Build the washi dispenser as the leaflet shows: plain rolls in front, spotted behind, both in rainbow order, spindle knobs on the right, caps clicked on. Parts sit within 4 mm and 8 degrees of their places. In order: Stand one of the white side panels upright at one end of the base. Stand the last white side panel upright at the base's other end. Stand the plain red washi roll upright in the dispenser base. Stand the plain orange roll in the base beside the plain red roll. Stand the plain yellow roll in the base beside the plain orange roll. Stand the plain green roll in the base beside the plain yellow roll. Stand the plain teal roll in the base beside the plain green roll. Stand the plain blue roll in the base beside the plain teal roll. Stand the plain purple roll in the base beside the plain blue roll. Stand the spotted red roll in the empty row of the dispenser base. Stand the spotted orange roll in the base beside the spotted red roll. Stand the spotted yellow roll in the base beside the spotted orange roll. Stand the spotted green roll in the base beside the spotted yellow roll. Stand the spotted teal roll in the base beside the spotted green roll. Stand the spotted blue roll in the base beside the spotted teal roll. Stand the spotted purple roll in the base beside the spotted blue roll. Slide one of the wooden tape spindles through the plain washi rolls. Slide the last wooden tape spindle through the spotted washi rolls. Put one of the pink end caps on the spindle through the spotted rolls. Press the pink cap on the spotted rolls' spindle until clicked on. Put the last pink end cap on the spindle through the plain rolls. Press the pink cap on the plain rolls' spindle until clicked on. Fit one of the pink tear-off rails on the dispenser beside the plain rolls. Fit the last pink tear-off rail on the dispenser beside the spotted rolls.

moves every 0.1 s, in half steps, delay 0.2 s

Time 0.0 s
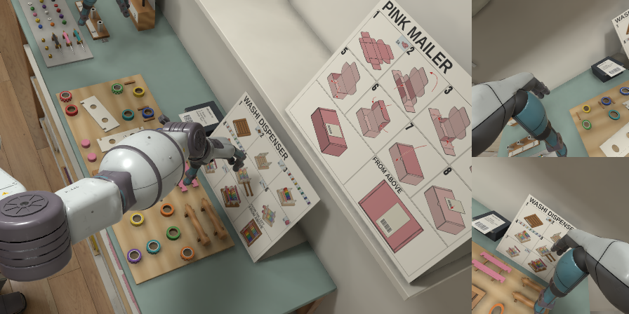C552 R529790457499600501586500551119t521486652i530630654m506630655e449697351 L439772585500600500414500449119t522514652i530370654m506370654e331759639

hold
B499499500
B496495499
B491490498
B486484497
B482479497
B478475496
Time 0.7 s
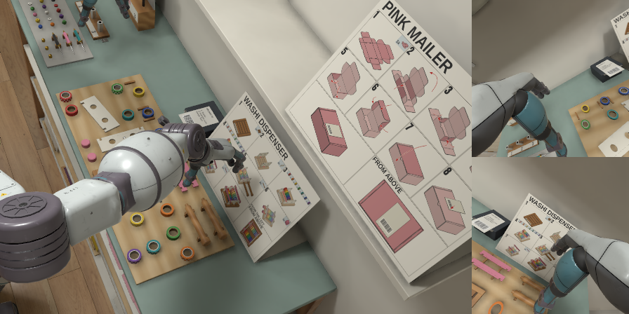C552 R529790455499600500586500551119t521486652i530630654m506630655e448697349 L439772583500600499414500449119t522514652i530370654m506370654e331759636

B475471496
B472468495
B470465495
B468464494
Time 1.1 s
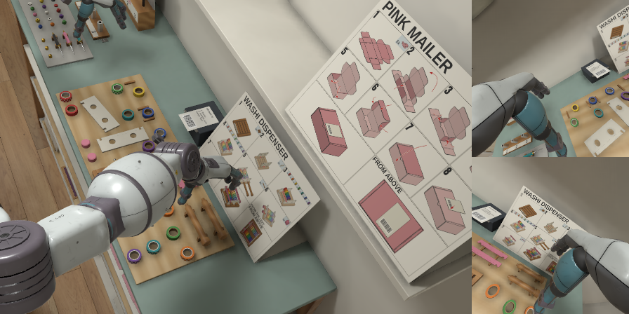C552 R526790439499600501587500550119t521486652i530630654m506630655e445697334 L438772568500600500414500450119t522514652i530370654m506370654e331759623

B467462494
B467462493
B467462494
B468463494
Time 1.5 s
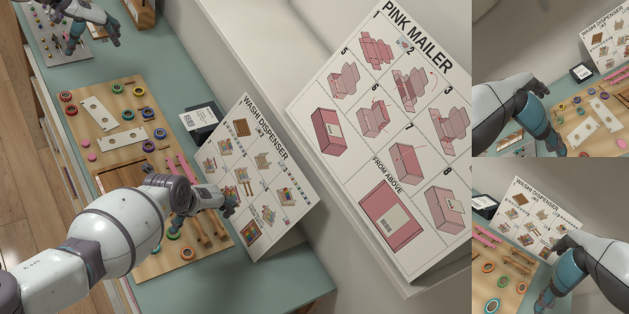C552 R522790416499600501587500549119t521486652i530630654m506630655e439697313 L436772547500600500413500451119t522514652i530370654m506370654e330759604

B469464495
B472467495
B474470495
B477474495
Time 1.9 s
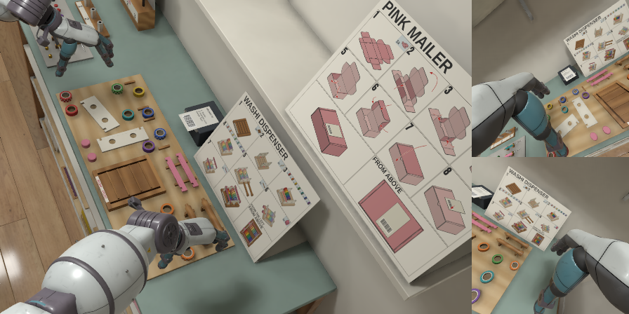C552 R518790393499600501588500547119t521486652i530630654m506630655e433697291 L434772524500600500412500453119t522514652i530370654m506370654e329759583

B481478496
B485483497
B489488498
B494493499
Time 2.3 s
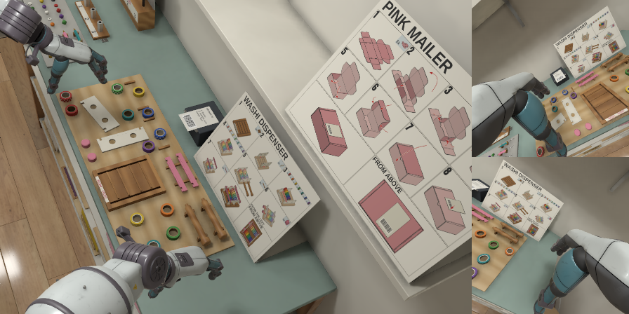C552 R514790375499600501589500546119t521486652i530630654m506630655e428697275 L432771508500600500411500454119t522514652i530370654m506370654e328759569

hold
hold
hold
hold
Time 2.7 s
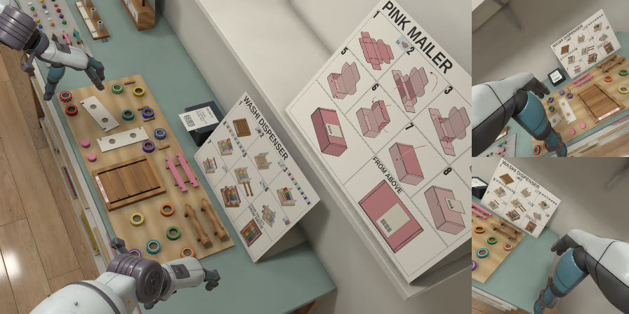C552 R513790370500600501589500546119t521486652i530630654m506630655e427697270 L431771503500600500411500454119t522514652i530370654m506370654e328759564

hold
hold
R500502500 L500502500
Re503496501 Le497496499
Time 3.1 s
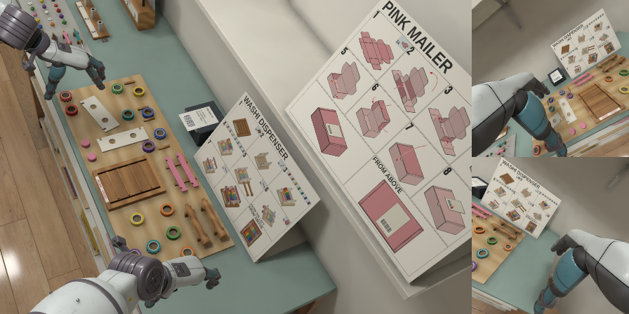C552 R513790371499600501589500546119t521486652i530630654m506630655e427697270 L431772504500600500411500454119t522514652i530370654m506370654e328759564

Re505490502 Le495492498
R500500500e506484503 L500500500e490486499
Re509480504 Le488484500
R500504500e510478506 L500504500e487482498
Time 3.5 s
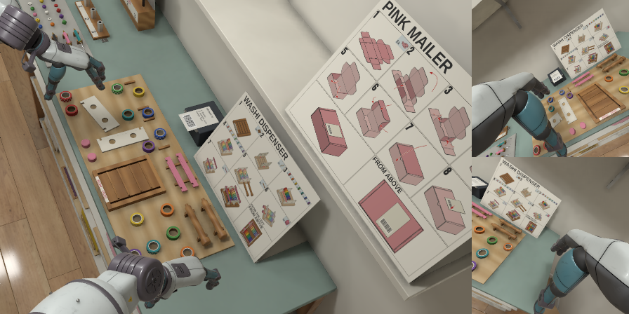C552 R513790371499600501589500546119t521486652i530630654m506630655e427696270 L431772504500600500411500454119t522514652i530370654m506370654e327759564

Re512476505 Le486478499
Re514476504 Le485476497
Re515472506 Le482472496
Re516470507 Le482470496
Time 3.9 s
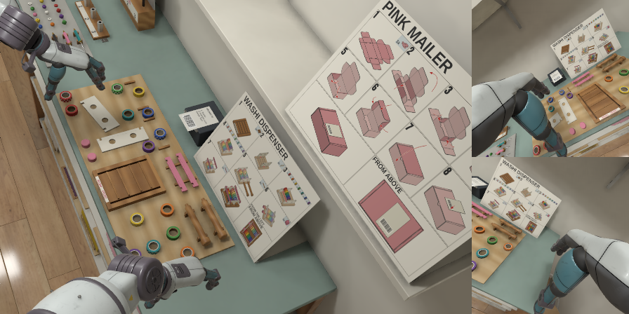C552 R513790370499600501589500546119t521486652i530630654m506630655e429692271 L431772504500600500411500454119t522514652i530370654m506370654e325755564

Re516470507 Le482468496
R500502500e516472507 Le484468495
Re515474506 Le484468495
Re513476507 Le485470494
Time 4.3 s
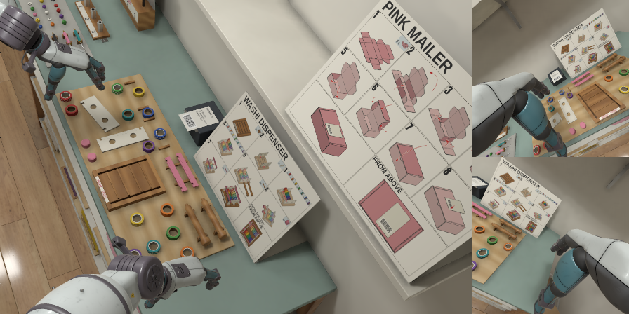C552 R513790370499600501589500546119t521486652i530630654m506630655e432686272 L431772504500600500411500454119t522514652i530370654m506370654e321748563

R500500500e512478505 Le485472494
R498498501e509482504 L497500499e488476495
Re506484503 L498496501e489478497
Re506488503 Le492484498
